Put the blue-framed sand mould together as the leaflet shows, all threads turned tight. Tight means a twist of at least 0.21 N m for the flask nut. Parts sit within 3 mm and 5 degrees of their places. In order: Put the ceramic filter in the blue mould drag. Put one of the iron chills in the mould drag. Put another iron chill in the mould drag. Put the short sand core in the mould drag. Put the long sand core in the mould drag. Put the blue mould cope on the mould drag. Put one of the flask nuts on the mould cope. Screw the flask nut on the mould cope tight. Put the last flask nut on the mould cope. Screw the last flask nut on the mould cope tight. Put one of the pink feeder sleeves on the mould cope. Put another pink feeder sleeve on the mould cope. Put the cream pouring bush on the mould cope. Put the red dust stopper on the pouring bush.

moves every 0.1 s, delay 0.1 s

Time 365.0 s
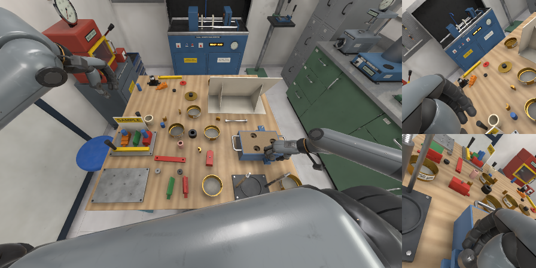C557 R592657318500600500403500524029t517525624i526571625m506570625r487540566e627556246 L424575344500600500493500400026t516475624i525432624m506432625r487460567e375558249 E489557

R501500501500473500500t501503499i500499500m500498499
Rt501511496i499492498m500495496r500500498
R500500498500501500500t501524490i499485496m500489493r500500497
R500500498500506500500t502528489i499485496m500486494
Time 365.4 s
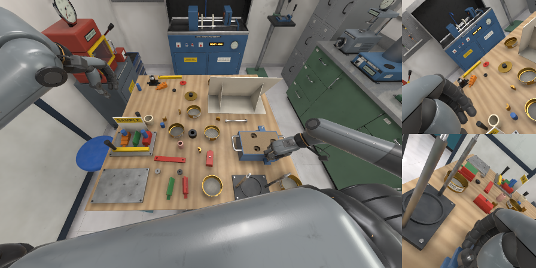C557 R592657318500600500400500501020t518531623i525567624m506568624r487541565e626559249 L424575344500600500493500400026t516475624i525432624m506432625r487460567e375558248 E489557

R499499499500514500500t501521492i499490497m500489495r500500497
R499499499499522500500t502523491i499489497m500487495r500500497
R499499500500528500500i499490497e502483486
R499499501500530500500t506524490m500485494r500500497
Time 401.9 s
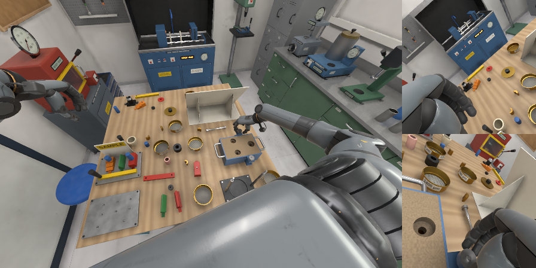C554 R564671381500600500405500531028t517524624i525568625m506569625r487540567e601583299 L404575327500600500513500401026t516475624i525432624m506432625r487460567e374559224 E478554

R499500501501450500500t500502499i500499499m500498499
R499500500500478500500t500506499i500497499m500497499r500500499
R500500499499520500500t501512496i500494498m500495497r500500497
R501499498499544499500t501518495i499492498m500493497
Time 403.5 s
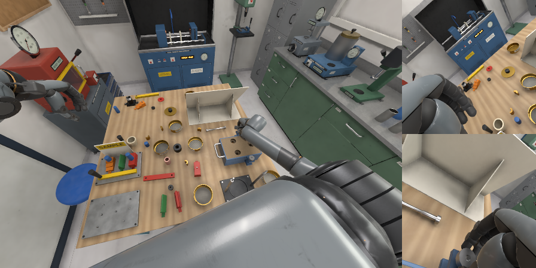C554 R563672381499600499524501597020t518528623i525566624m506563624r487542557e592607275 L404575327500600500513500401026t516475624i525432624m506432625r487460567e374559223 E478554

R502500501500553499500t502516496e452525511
R502500501500553499500t501514496i499491498m500496498
R503500502500552499500t500506498i500497499m500499499
R503501502499552499500t500501500i500501500m500501500
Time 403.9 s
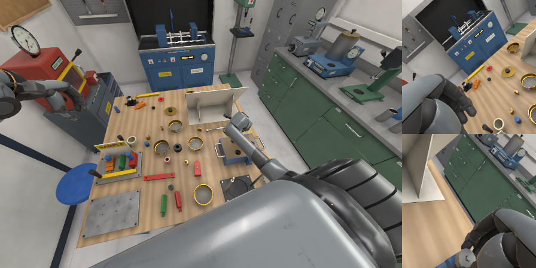C554 R564671382499600500586501552021t517526623i525565624m506562623r486542556e571616282 L404575327500600500513500401026t516475624i525432624m506432625r487460567e374559223 E478554

R503501501499552500500t501500500i500503500m500502501e456495538
R502501501499549500500t502501500i500504501m500503501
R501500502500517499500t502501499i500504500m500504500
R501500502500476499500t502499499i500505500m500506500r500499501
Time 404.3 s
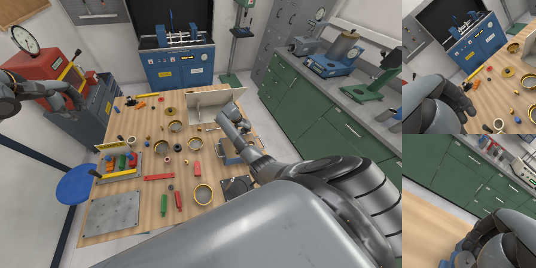C554 R564671382498600500600502495027t517523624i525568624m506565624r486542556e557614294 L404575327500600500513500401026t516475624i525432624m506432625r487460567e374559223 E478554

R502499500501454499500t501498500i500503500m500506501r500499505e540508467
R501498498501448500500t500498500i500502500m500505501r500498506
R500498498501447500500t499499500r500498506
R499499500501447500500i500501500m500502500r500499505e550489472
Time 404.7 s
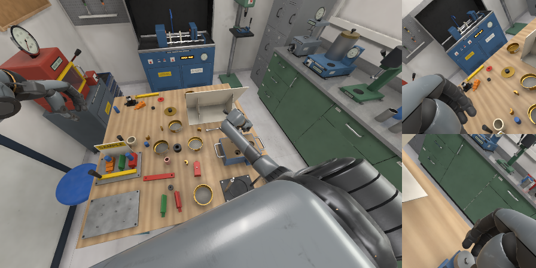C554 R564671382500600500577500563035t518520623i526572624m506572624r487540562e574615281 L404575327500600500512500401026t516475624i525432624m506432625r487460567e374559224 E478554

R498499501501446500500t499500500r500500504
R497499501501446501500
R497499500502446501500e548466498
R498498499502447501500
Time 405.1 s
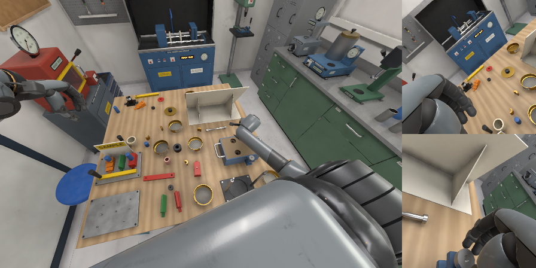C554 R564672381500600499519501598036t517520623i526572624m506573624r487540566e590609274 L404575327500600500512500401026t516475624i525432624m506432625r487460567e374559223 E478554

R499498498501454501500
R498499499501462501500
R498499500501465501500
R499499500500468501500
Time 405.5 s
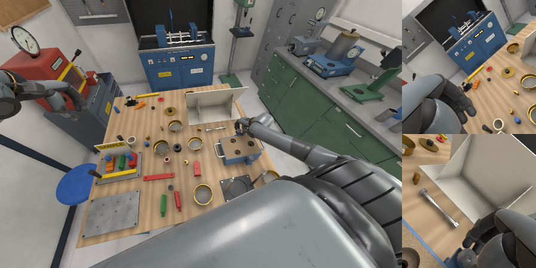C554 R563672381500600500451500587036t517520623i526572624m506573624r487540566e607586285 L404575327500600500513500401026t516475624i525432624m506432625r487460567e374559223 E478554

R502498500500470500500
R502498500501471500500
R500498500501470501500t500503500i500498500m500498500
R500498500500463501500t500505500i500496500m500495500
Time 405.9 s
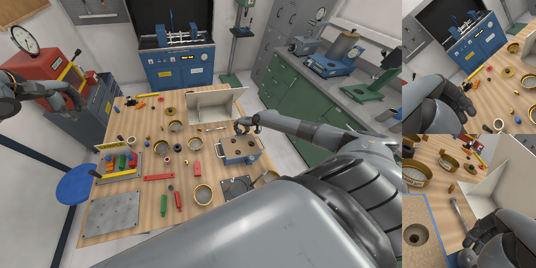C554 R564672381500600500422500562036t517520623i526572624m506573624r487540566e607577294 L404575327500600500513500401026t516475624i525432624m506432625r487460567e374559223 E478554

R500499501500456500500
R499500501501452500500t500504500i500496500m500500501
R499500501501452500500t500503500i500496500m500501500
R499499500500483500500t500503500i500496500m500502500
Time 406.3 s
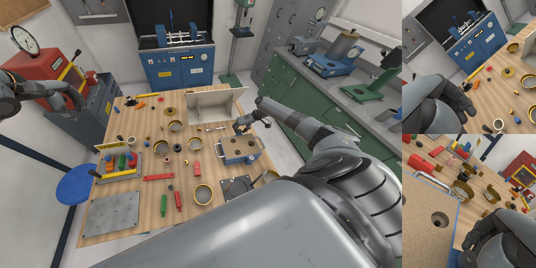C554 R564672381499600501400499493026t517526623i525567624m506570625r487540566e592585307 L404575327500600500513500401026t516475624i525432624m506432625r487460567e374559223 E478554

R500499500499523500500t500501500i500501500m500498499
R501499498499544499500t501508498i500498499m500494498r500500499e536490469
R501499498499548500500t502515496i500495498m500491497r500500497
R500499499500543500500t502517495i499492498m500492497
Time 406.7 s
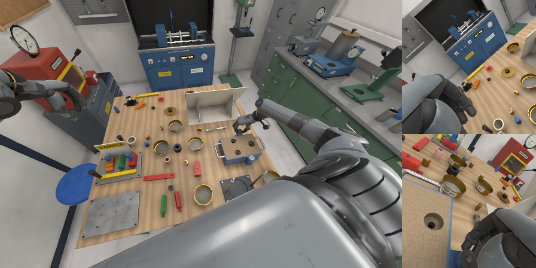C554 R564671381500600499409500541021t517529623i525566624m506568624r487540565e602581298 L404575327500600500512500401026t516475624i525432624m506432625r487460567e374559224 E478554

R500500501500536500500t501513496m500491497r500500497
R499500501500530500500i499492498m500490497r500500497e512492487
R499499501501528501500e507508481
R500499500501529501500t501514496r500500497
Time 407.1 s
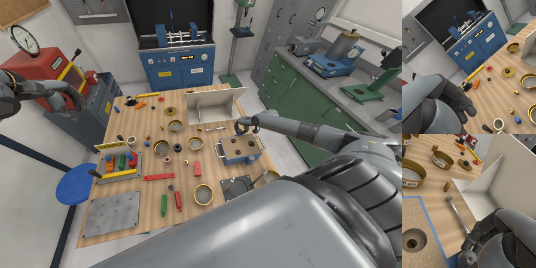C554 R564671381500600499438501579020t517529623i525565624m506566624r487540561e609579291 L404575327500600500513500401026t516475624i525432624m506432625r487460567e375559223 E478554

R500499500501531501500t501512497i500495499m500494498
R501500501500532500500t501513497i500494499m500493498r500501497
R502500501500538500500t501514496m500492497
R502500501500546499500t501512497i500495499m500493498r500501498
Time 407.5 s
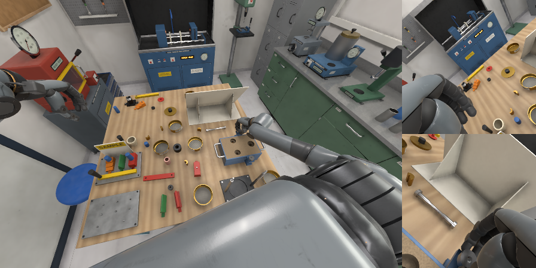C554 R563671381499600499475500597020t517529623i525565624m506567624r487541559e605590282 L404575327500600500513500401026t516475624i525432624m506432625r487460567e374559223 E478554

R503500501500551499500t500510497m500494498r500501498
R504501502500552499500t500511497m500493498r500501499
R504501501499552499500t500513496i500493498r500501499e454526510
R505501500499552499500t500515496e455518519
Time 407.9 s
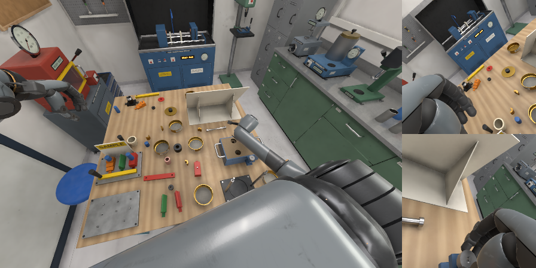C554 R563671382498600500557501582021t517528623i525565624m506566624r486542556e584612277 L404575327500600500513500401026t516475624i525432624m506432625r487460567e375559223 E478554

R506502500499552499500t500507498i500497499m500497499e454512525
R506502499499552499500t500501500i500501500m500501500e454505530 L502499501
R505502499498552500500t500499500i500502500m500502500r500499500 L503499500
R504502500498551500500i500503500m500503500
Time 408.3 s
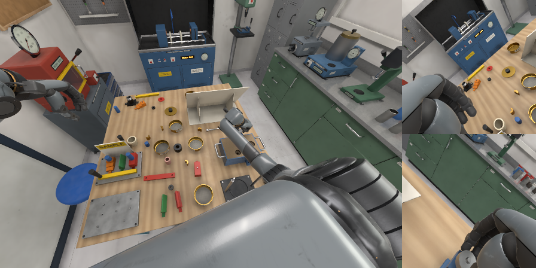C554 R564671382499600501598501518025t517524623i525565624m506566624r486542556e564615289 L404575327500600500513500401026t516475624i525432624m506432625r487460567e375559224 E478554

R502501501499537499500t501501499i500503500m500503500 L502500500
R500500502499517499500t502501499i500504500m500504500 L500500501
Rt502500499i500503500
hold
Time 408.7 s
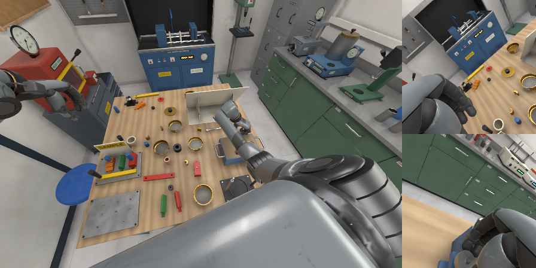C554 R564672381499600500599500484032t516521623i526569624m506570624r487542556e555612297 L404575327500600500513500401026t516475624i525432624m506432625r487460567e374559223 E478554

Rt502501500m500501500
R500498502501486500500 L500499499
R500498503501465500500t502503500
R500499501501452500500t501503500e542509465 L501500500
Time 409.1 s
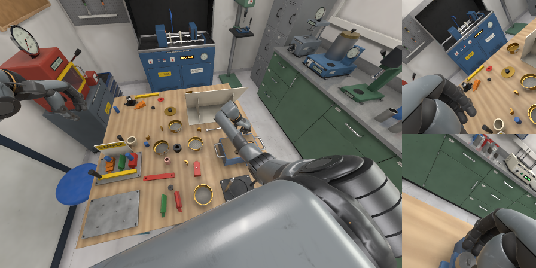C554 R564671382500600500600500508033t518521623i526570624m506571624r487542556e560614292 L404575327500600500512500401026t516475624i525432624m506432625r487460567e374559223 E478554

R500498500501448500500
R499498499501448500500t500502500
R498498500501448500500e549490473
R498498500501447500500t499502500
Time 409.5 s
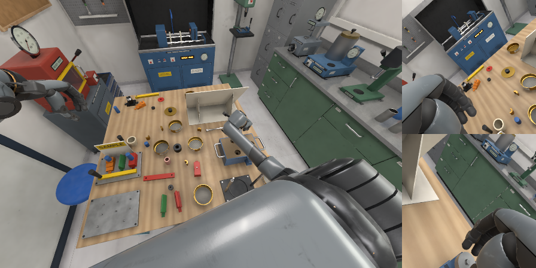C554 R563671382500600500573500569032t519522623i526570624m506571624r487542556e574615282 L404575327500600500513500401026t516475624i525432624m506432625r487460567e374559224 E478554

R498499500501447501500t499502500
R499499499501447501500t499501500 L500500500
R499499499500448501500t499500500e546457509
R499499499500453501500
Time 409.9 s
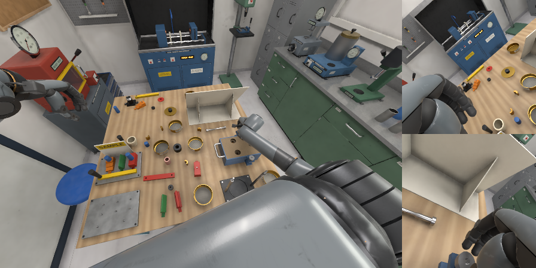C554 R563671382500600500503500600031t518523623i526570624m506571624r487542556e594605275 L404575327500600500512500401026t516475624i525432624m506432625r487460567e374559223 E478554

R499499500501461501500t499499500i500502500r500500502
R499500500501465501500m500501500r500499505
R500499500500468501500t500498501i500502501m500501501r500500507
R502499500500470500500r500499506
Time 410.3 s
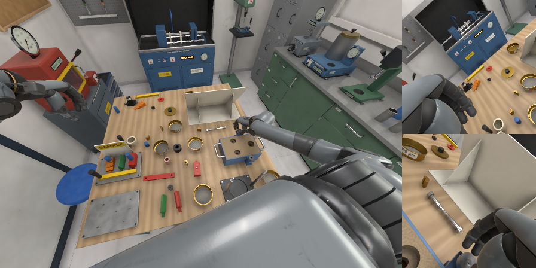C554 R563671381500600500443500582033t517522623i526572624m506572624r487541561e608581289 L404575327500600500513500401026t516475624i525432624m506432625r487460567e374559223 E478554

R502498501500471500500t500499500r500499505
R501498501500471500500t500503500i500498500m500498500r500499504
R500498500500464501500t500506500i499494500m500495500e482521510
R500499500500456501500i499494500m500495500
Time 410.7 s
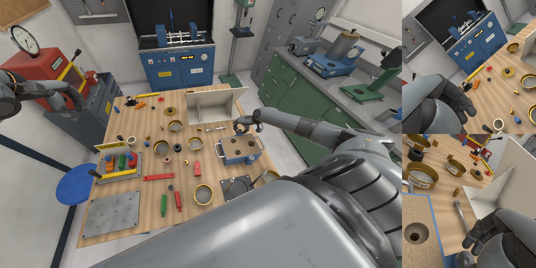C554 R564671382501600500416501554032t517522624i526571625m506571625r487540566e606578296 L404575327500600500513500401026t516475624i525432624m506432625r487460567e374559223 E478554

R500500500500451501500t500505500i499494500m500495500
R499499501500450500500t500503499i500498499m500499499
R498499500500479500500t500510497i500495498m500497498r500501498
R499499500499520500500t501516495i499492497m500494497r500500497
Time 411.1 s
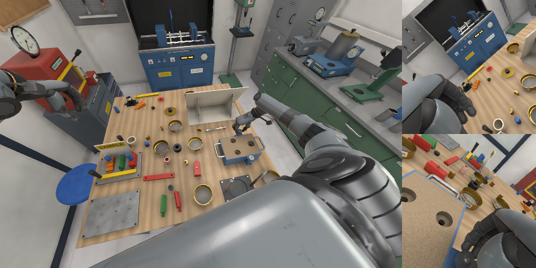C554 R564671381499600501400499491024t517526624i525566624m506566624r487540566e592585306 L404576327500600500513500401026t516475624i525432624m506432625r487460567e374559223 E478554

R500499499499544500500t501519495i499492498m500494498r500500497
R500498498499549500500m500495499r500500497e535487469
R499498499500545500500t504517496i499491498r500500497
R498499500500537500500i499489497m500494498r500500497
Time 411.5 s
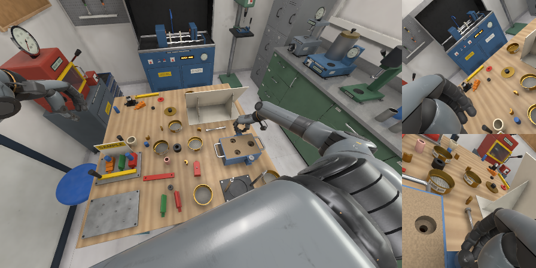C554 R563671382500600500412501548020t515529623i525567625m506564623r487540563e601583298 L404575327500600500512500401026t516475624i525432624m506432625r487460567e373559224 E478554

R497499500500532501500t505514496r500500497e511497483
R497499500500531501500t504513496i499491497m500496498r500500497e505514477
R497499500500532501500t504513496i499493498m500498499
R497499500501534501500t504512497r500501498
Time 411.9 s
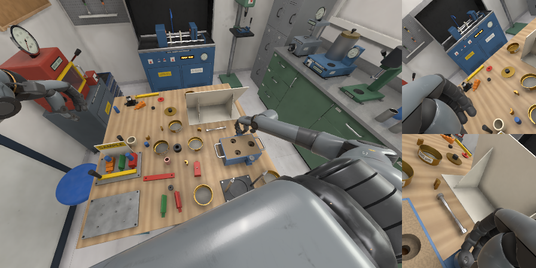C554 R564671381500600499449501586020t516527623i525565624m506563623r487540559e607585286 L404575327500600500512500401026t516475624i525432624m506432625r487460567e374559223 E478554

R497499500501536500500t504514496
R498499501500542500500t504516496i499492498m500496499
R499499502500549500500r500501499
R499499502500552500500t504516496i499491498
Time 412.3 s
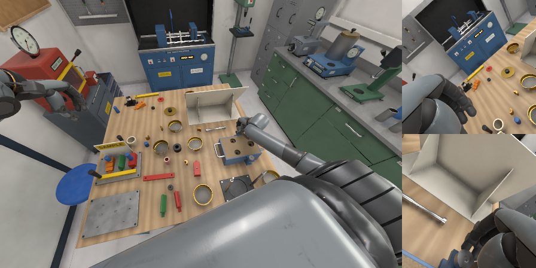C554 R563671382499600499498501600020t516528623i525566624m506563623r487541558e600599278 L404575327500600500513500401026t516475624i525432624m506432625r487460567e374559224 E478554

R499500502500553500500m500497499r500501499
R500500503500553499500
R500500503500553499500t503511497i499495498m500498499e451515524
R500500503500553499500t501504499i500499500m500499500
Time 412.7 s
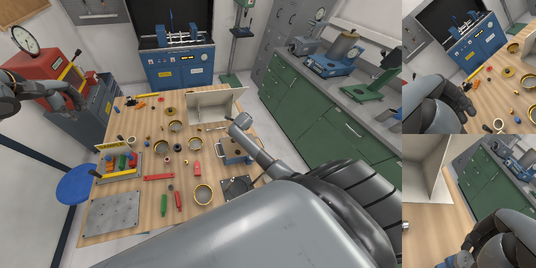C554 R563671382499600500576501565020t516526624i525565624m506562623r486543557e575615280 L404575327500600500513500401026t516475624i525432624m506432625r487460567e374559224 E478554

R500501504499553499500t500501500i500501500m500501500
R501501504499553500500t501500500i500502500m500502500
R500501502499545499500t501500500i500503500m500503500
R500500501500509499500t502500499i500504500m500503500
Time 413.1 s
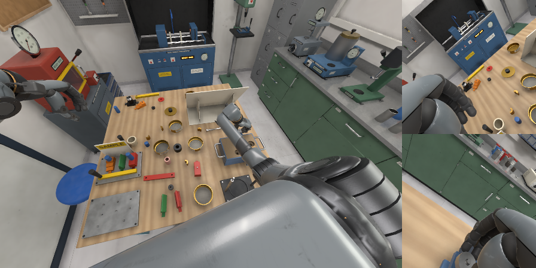C554 R564671382499600500600501497026t515523624i525566624m506564623r486543556e556613294 L404575327500600500513500401026t516475624i525432624m506432625r487460567e374559223 E478554

R500499501501471499500t501497499i501506500m500506500r500499502e525506479
R502498499501452499500t501496500m500507501r500499505
R501498498501448500500r500498506
R499498499501448500500t501500500m500503501r500498506e548496469
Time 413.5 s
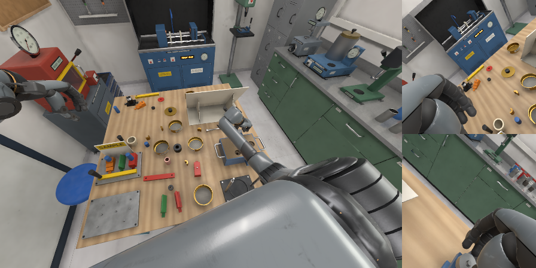C554 R564671383500600500586500552036t517520623i526572624m506572624r487541561e570616283 L404575327500600500512500401026t516475624i525432624m506432625r487460567e374559224 E478554

R497499500501448500500r500499505
R497500501501448500500t500501500
R498499501501447501500r500500502e549473490
R499498500501447501500r500500501
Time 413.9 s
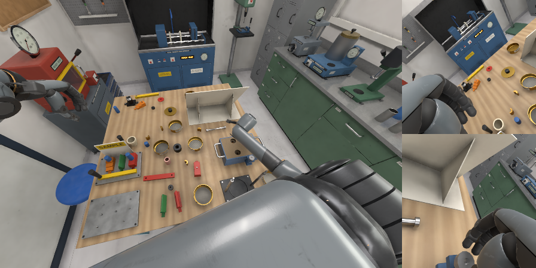C554 R563671382500600499524501597035t517521623i526572624m506573624r487540566e591608275 L404575327500600500512500401026t516475624i525432624m506432625r487460567e374559223 E478554

R499498499501449501500
R499499499501456501500
R499499500501462501500
R499499501500466501500
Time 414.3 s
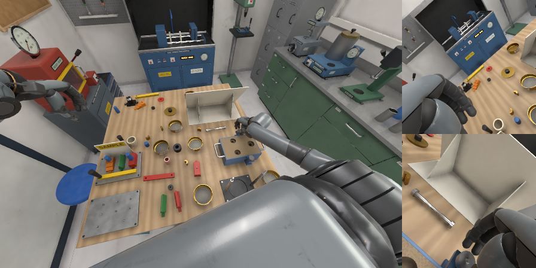C554 R562671381501600500465500594035t517521623i526572624m506573624r487540566e603595280 L404575327500600500513500401026t516475624i525432624m506432625r487460567e374559224 E478554

R501498501500468501500
R502498501500470501500
R502498501501470500500
R500498501500466500500t500505500i500496500m500496500
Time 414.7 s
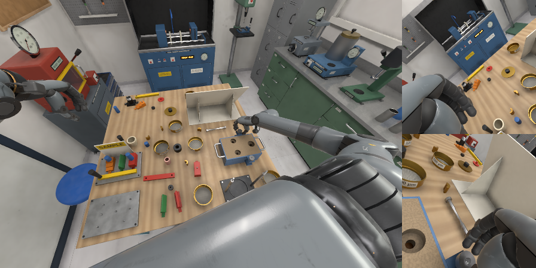C554 R564671381500600500426500567035t517521623i526572624m506573624r487540566e608579292 L404575327500600500513500401026t516475624i525432624m506432625r487460567e374559223 E478554

R500498501500459500500
R499499501500453501500m500496500
R499500501500450501500t500504500i500497500m500496500
R499499501500465501500i500497500m500496500
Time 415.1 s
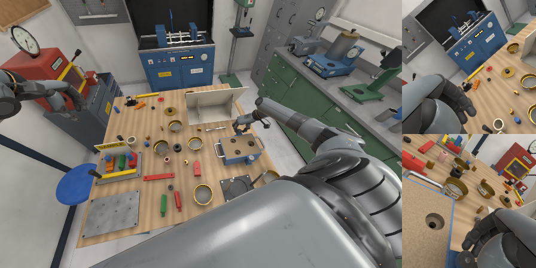C554 R564671381499600501400499501026t517525624i525568624m506568624r487540566e594585305 L404575327500600500513500401026t516475624i525432624m506432625r487460567e374559223 E478554

R498498501500503500500t500499500i500496500
R499499500499536499500t500504499i500501500m500500499e531493473
R501499498499548499500t501511497i500498499m500498499r500501498
R501499497499547500500t502519495i500495498m500495498r500500497
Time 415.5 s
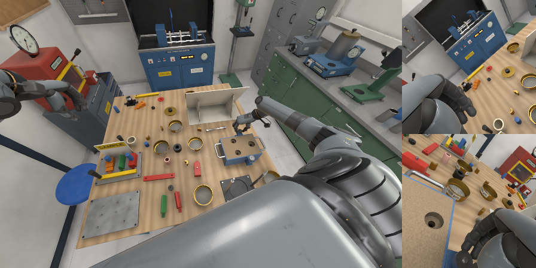C554 R564671382501600500406501533024t516526623i525567624m506565623r487540566e601582299 L404575327500600500512500401026t516475624i525432624m506432625r487460567e374559223 E478554

R498499499500540501500t503518495i499492498m500494498
R498499501500534501500t502515496i499491498m500491497r500500497
R497499501500531501500i499490498r500500497e509503482
R497499501500530501500i499491498r500500497
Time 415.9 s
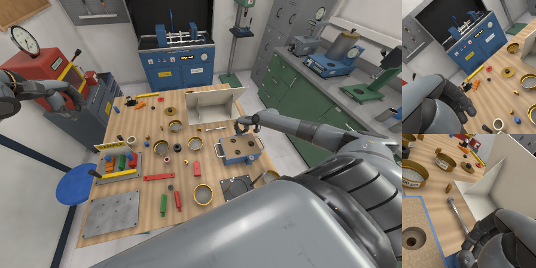C554 R564671381500600499435501576021t515528623i525566624m506565624r487540562e608579291 L404575327500600500513500401026t516475624i525432624m506432625r487460567e374559223 E478554

R498499501501532501500t503516496m500493498r500500497e494536471
R499499501501533500500i499493498
R499499502501537500500r500501497
R500500502500544500500
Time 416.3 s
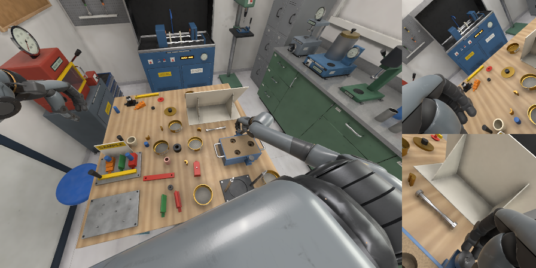C554 R563671382499600499479500598021t515528623i525565624m506564624r487541559e602595280 L404575327500600500513500401026t516475624i525432624m506432625r487460567e374559224 E478554

R500500502500550500500
R501500503500553499500r500501499e454537497
R501500503500553499500
R502501503500553499500
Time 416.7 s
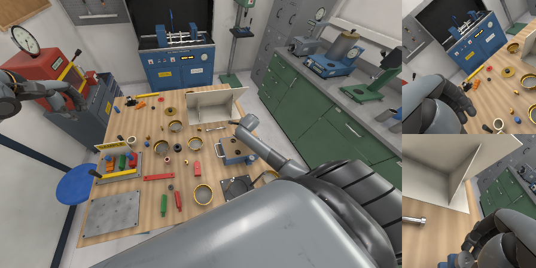C554 R563671382499600500552501585021t515527623i525565624m506564624r487542557e585612277 L404575327500600500513500401026t516475624i525432624m506432625r487460567e374559224 E478554

R502501503499553499500t502509498i500497499m500497499
R502501502499553499500t500501500i500501500m500501500e452506532
R502501502499553499500t501500500i500502500
R502502502499553499500t501499500i500502500m500502500
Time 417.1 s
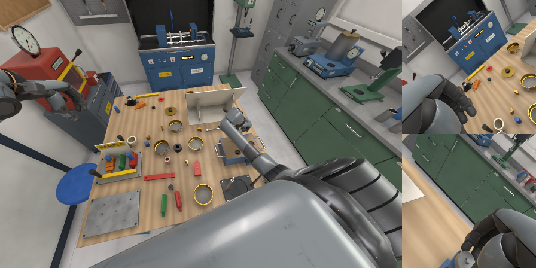C554 R564670382499600500597501524024t514524624i525566624m506564624r487542557e564615289 L404575327500600500513500401026t516475624i525432624m506432625r487460567e374559224 E478554

R500501501499543499500i500503500m500503500
R499500500499522499500t501500499i500503500m500504500
Rt501497499i500504500m500506500r500499504
Rt501497500i500504501r500499505
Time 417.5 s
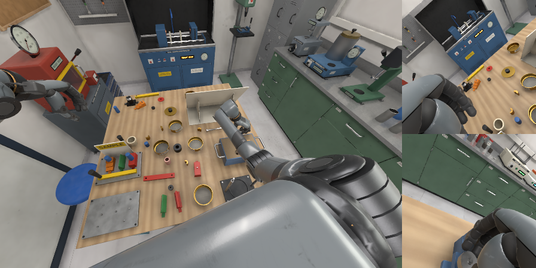C554 R564671382499600500599500485030t515523623i526569624m506569624r487542557e554612297 L404575327500600500513500401026t516475624i525432624m506432625r487460567e374559223 E478554

Rm500504501r500499505
Rr500499506
hold
Rt501500500r500500504
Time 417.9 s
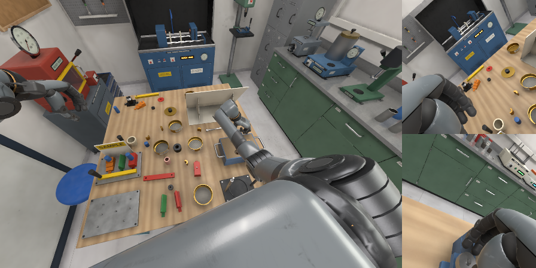C554 R563671382500600500599500485035t516521623i526572625m506573625r487540565e554612298 L404575327500600500513500401026t516475624i525432624m506432625r487460567e374559223 E478554

R500500501
Rr500500501
R500499500
hold
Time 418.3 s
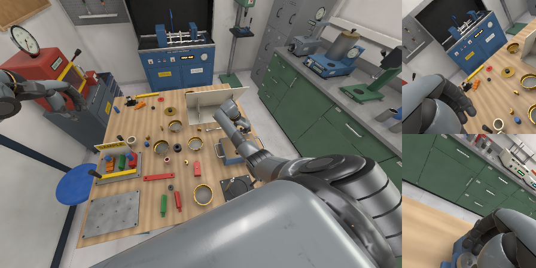C554 R563671383500600500599500485035t517521623i526572625m506573625r487540567e554612298 L404575327500600500513500401026t516475624i525432624m506432625r487460567e374559223 E478554

R500500500501498500500
R500500500501481500500
R500500499501461500500e534512469
R500500498501451500500
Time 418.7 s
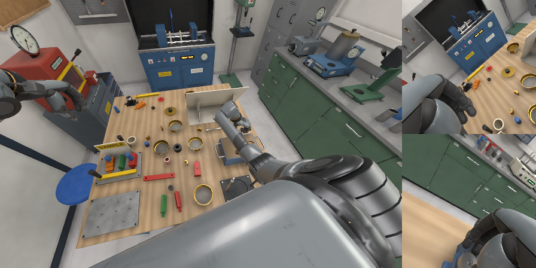C554 R563671383500600500600500505035t517521623i526572625m506573625r487540567e557613295 L404575327500600500513500401026t516475624i525432624m506432625r487460567e374559223 E478554

R500500497501448500500
R499500497501447500500
R499500498501447500500e550487474
R498499500501448500500
